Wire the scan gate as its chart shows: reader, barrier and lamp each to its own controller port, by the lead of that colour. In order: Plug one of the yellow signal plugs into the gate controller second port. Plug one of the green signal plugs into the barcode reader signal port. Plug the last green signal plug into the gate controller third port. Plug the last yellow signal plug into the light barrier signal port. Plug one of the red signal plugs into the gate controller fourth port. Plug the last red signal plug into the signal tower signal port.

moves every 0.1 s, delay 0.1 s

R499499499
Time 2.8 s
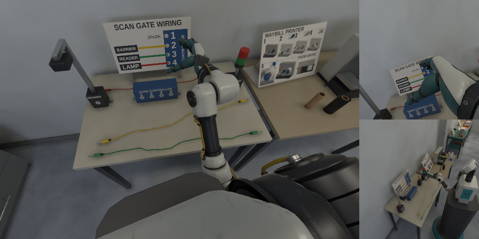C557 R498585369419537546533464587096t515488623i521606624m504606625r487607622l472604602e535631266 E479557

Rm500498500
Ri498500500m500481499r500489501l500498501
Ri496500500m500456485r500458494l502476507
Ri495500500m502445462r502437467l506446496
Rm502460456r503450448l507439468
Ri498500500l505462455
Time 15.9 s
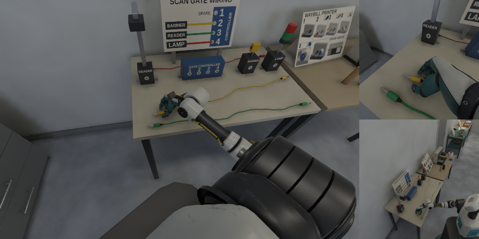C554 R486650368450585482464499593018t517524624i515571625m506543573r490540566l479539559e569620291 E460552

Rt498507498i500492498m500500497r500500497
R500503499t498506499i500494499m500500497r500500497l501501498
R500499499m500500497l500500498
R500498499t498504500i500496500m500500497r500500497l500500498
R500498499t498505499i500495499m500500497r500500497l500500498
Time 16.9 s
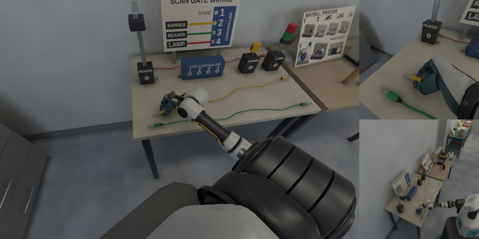C554 R486650368450585481464500593004t517533623i516561624m506544565r490541558l479541552e569619291 E460552

Rm500500502r500501501
Rt500501500l500500501
Rr500500501
hold
Rl501500501
hold
hold
R499498499
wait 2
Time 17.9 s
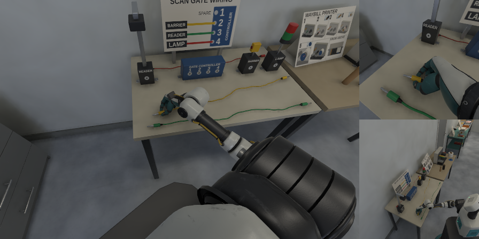C554 R486650368450585481464500593004t517533623i516561624m506544567r490541560l479541554e569619291 E460552

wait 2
R500492499
R500486499
R500481499
R499480499
R499485499t501502500
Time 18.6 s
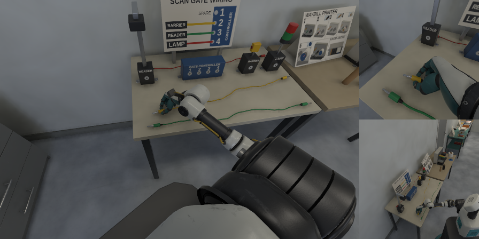C554 R486645368450585481465500593005t517533623i516561624m506544567r490541560l479541554e572617293 E460552

hold
hold
hold
R500495499500501500500
R501492500499502500500
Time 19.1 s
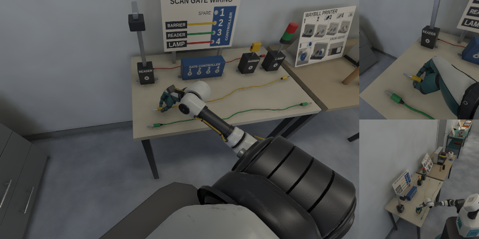C554 R486642368450585481465500594004t517533624i516561624m506544567r490541560l479541554e572616294 E460552

R503488500499506500500
R505486500499509501500
R508484500498513501500
R510483501497516502500
R511484501496519502500
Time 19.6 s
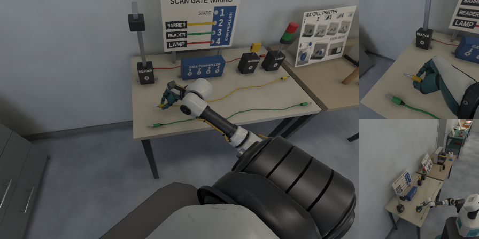C554 R489636368447584487479502598004t517533624i516561624m506544567r490541560l479541554e577613294 E460552

R512484502496520502500
R511485501497520502500t500503499i500498500
R511485501497520502500t500502499
R512485502496520502500
R513485503496520501500t500503499i500496499r500500499l500500499
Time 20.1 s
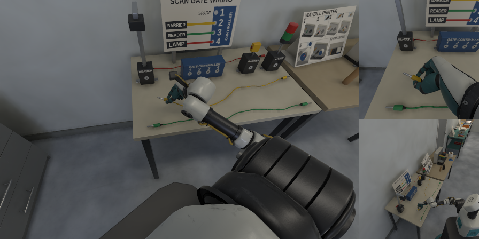C554 R495629370441581501514508599004t517534623i516562625m506544567r490541560l479541554e579612294 E460552

R515485505497520501500t500501500i500498499
R516486507497519502500t500502500i500497499
R519487509496519502500i500498500
R521488510496520502500l500500501
R522489512496520502500r500500501
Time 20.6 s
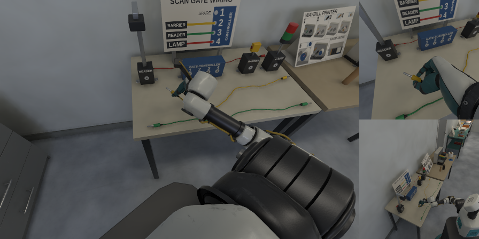C554 R504623374442580516546516588004t517534624i516561625m506544567r490541559l479541553e582607298 E460552

R522491514496520501500t500503499i501496499
R523495517496520501500
R524499519497520502500i500496499
R526502522497520502500
R527506523496520501500
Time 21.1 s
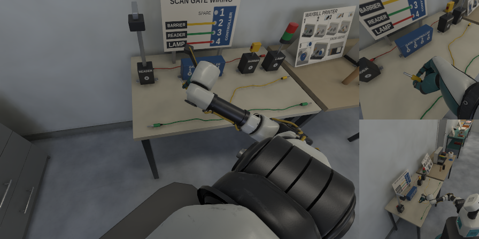C554 R516620384447579531572523565004t517534624i516561625m506544567r490541560l478541554e584601304 E460552

R526512526496519501500
R526517529497519502500
R526523531497519502500
R526527532497518501500t500504500i501496499r500500499
R523528530497516501500t500505499i501494498m500500499l501500499
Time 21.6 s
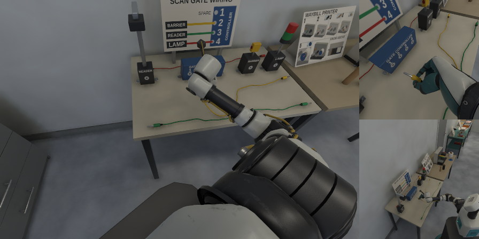C554 R530629399457580542589529536003t517534624i515561625m506544567r490541560l478541554e574606307 E460552

R519526526498513501500t500506498i501493498m500501498r500501498l501500498
R513519519499509500500t500507498i501493498r500501498l500501498
R508512511500506500500t500508498i501492498m500501498r500501498l500501498
R504505505t500509497m500500498r500501498
Rt500505498i501495498
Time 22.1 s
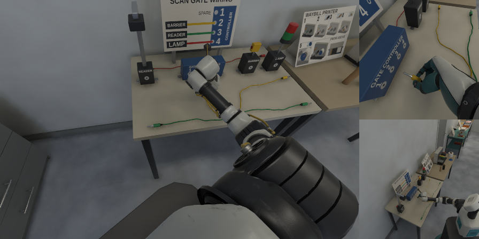C554 R538640409463581546593531519003t517534624i516560625m507545564r490542557l478542552e565610309 E460552

Rt499502499i500497499m500499500r499500500
Rm500500502r500499502l500499501
Rm500500503l500499502
hold
hold
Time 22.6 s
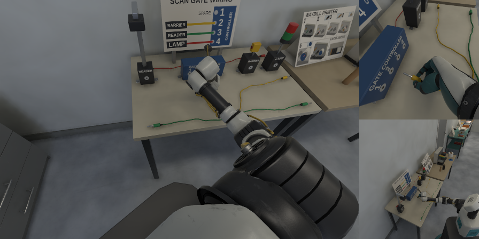C554 R539640410464581547593531519004t517534624i516561625m507544566r490542558l478541553e565610309 E460552

hold
hold
R500497499
Rt500503499m500499501r500500501l501500501
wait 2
R497499514499494499500
R495500526498489499500
R495500525
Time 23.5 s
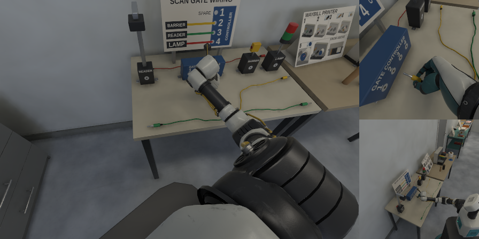C554 R537641415461582543592531525003t517534623i516561625m507543567r490542560l479541554e560609313 E460552

R497499514500496500500t501504500i501496499
R498498508t501505499i501495498m500501499r500500499l500500499
R499497507t500503499i500497499
R498497508t500503499i500497499
R498498508m500500501r500500501l500500501
